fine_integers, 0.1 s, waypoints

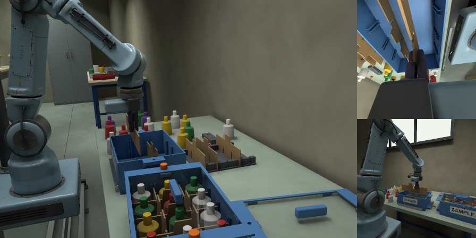R 369 -132 161, 0 4 -100, -100 0 0, 2. Base. Camera 253 -996 401, 27 93 -25, 95 -29 -4
36927,-13163,16077,-22056,21989,365,194,0,0,0

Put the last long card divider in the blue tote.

36915,-13159,15475,-22112,22030,286,0,2,-1,0
